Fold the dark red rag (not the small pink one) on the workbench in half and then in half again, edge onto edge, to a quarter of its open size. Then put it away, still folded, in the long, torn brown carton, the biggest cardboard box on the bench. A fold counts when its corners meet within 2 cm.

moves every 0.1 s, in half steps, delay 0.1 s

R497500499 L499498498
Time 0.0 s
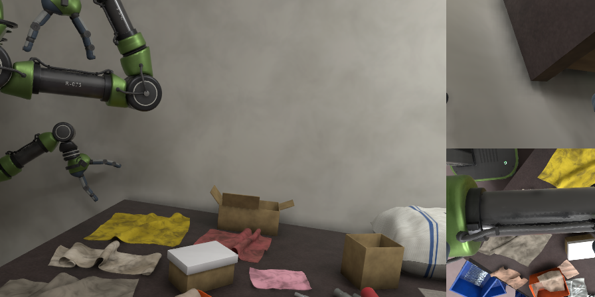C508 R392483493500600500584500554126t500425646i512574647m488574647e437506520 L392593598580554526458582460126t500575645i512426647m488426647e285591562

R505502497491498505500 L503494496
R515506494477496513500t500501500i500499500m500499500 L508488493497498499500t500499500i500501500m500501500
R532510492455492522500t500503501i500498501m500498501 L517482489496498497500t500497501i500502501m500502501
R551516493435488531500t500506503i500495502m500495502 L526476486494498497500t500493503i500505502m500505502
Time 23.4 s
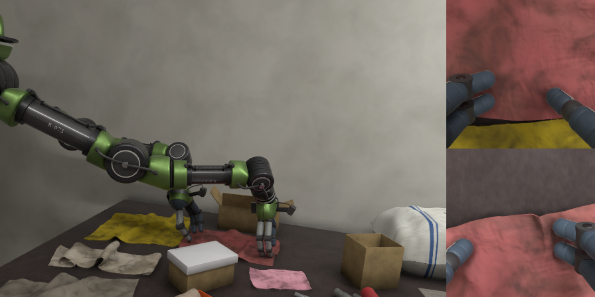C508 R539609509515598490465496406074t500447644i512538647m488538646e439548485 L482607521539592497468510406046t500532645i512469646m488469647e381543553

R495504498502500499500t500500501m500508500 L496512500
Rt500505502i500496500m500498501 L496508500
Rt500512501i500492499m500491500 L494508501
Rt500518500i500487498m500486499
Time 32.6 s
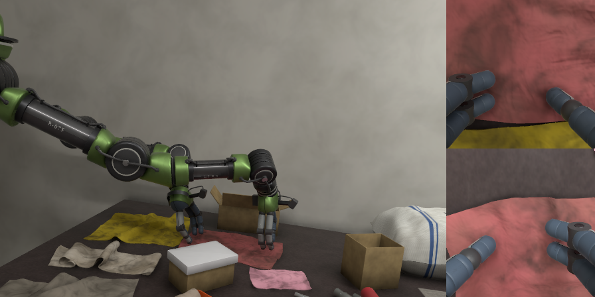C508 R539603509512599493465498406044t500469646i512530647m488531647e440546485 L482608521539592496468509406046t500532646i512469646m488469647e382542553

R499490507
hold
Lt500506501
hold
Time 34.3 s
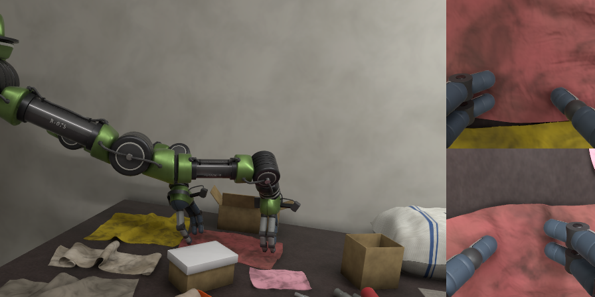C508 R539605506510599492466496406042t500470646i512529647m488529647e441543484 L482607521538592497470509405051t500537647i512469646m488469647e381543553

R496516500 L494502501t500495499
R496512500 L496508500
R496510500 L496510500
R493506499
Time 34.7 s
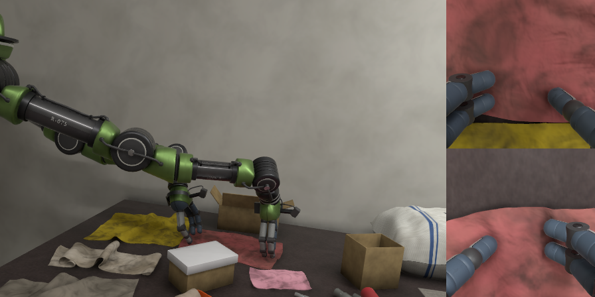C508 R540609506510599493466496406042t500470646i512529647m488529647e442540484 L482608521538593499477509403047t500533646i512469646m488469647e379547553

R493506499 L496506502t500499500
R493506499500500500500
Rt500501500i500499500
Rt500505499i500496499m500496499
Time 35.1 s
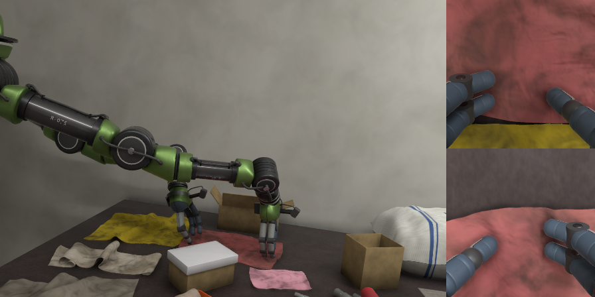C508 R540609506511599493466497406042t500470646i512529647m488529647e443539484 L482608520538592499476509403046t500532645i512469646m488469647e380546552

Rt500510497i500492498m500492498 Lt500499500
R493506499498500501500t500517495i500487497m500486497
Rt500522492i500483495m500483495
R496502500498500501500t500518493i500485496m500484496 L496506502502500499500
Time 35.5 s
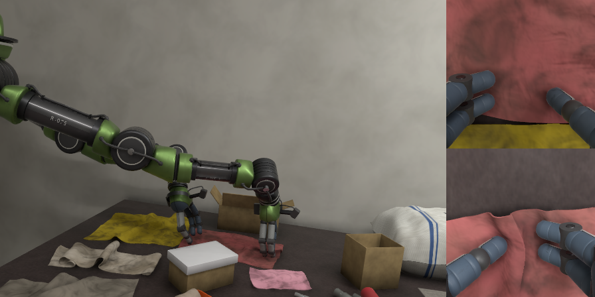C508 R539609506510599493466497406021t500482642i512520645m488520644e443540484 L482608520538592499476508403046t500532645i512469646m488469647e380546553

Rt500513496i500488497m500488497
R496496500497500499500t500505499m500493499 Lt500499501
Rt500502502i500496501m500496501
R494498501498500501500t500500502i500498501m500497501
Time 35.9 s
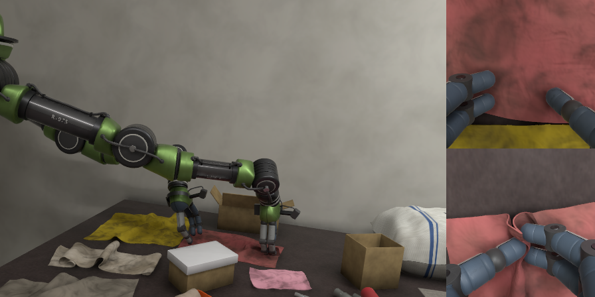C508 R539610506510599492467496406000t500495638i512508642m488509642e443538484 L482608520538592498476508403046t500532645i512469646m488469647e380546553

R496496500498500501500t500502501i500496500m500496500
R496498500496500502500t500503500m500496499
Rt500502500i500497499m500496499
Rt500500501i500499500m500498500 Lt500501500
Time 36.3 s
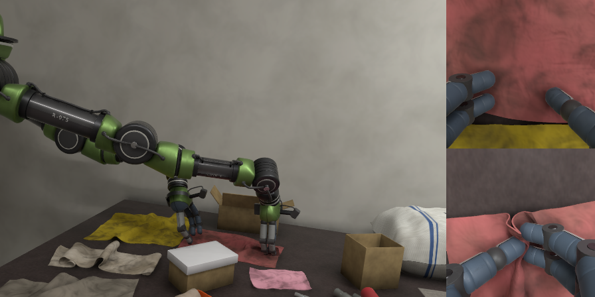C508 R539610506509599491467494406000t500495640i512508644m488508644e444536484 L482608520538592498476508403045t500531646i512469646m488469647e380546553

Rt500497503i500500501m500500501
Rt500496503i500502501m500501501
Rt500498502i500500501
Rt500502499i500497499m500498500
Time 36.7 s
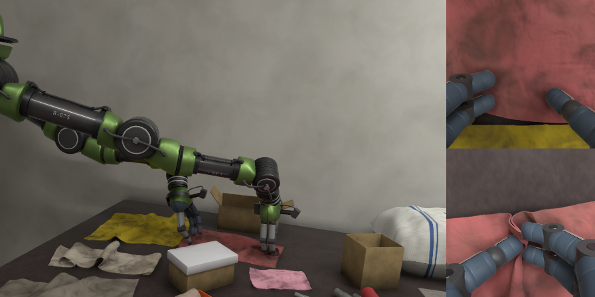C508 R540609506509599490467493406000t500493643i512508645m488508644e445533485 L482608520538592499476508403046t500532645i512469646m488469647e380546553

Rt500505498i500495498m500496499
Rt500511495i500490496m500491497
Rt500515492i500488494m500488495
Rt500515492i500488494m500487495
Ri500488494
hold
Lt500501501
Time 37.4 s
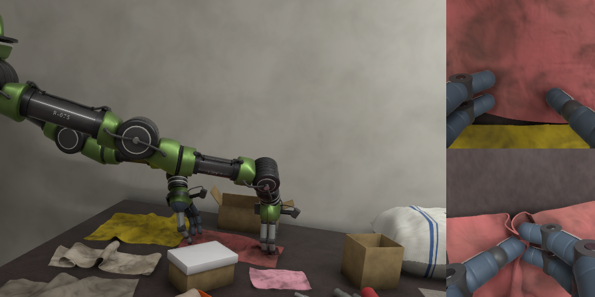C508 R539609506509599490467493406000t500495642i512507644m488507644e445533485 L482608520538592499476508403046t500532645i512469646m488469647e380546553

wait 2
R494492501
R494482501i500487494
R494472501
R494464501t500515492 L495506503
R495460498
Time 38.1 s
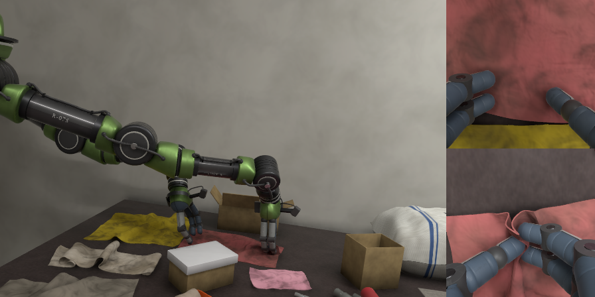C508 R539608506509599490467493406000t500495642i512506644m488506644e443537485 L482608520538592498476508403046t500532646i512469646m488469647e380546553

R495458498
R495458498m500487494
R494460501
R494470501
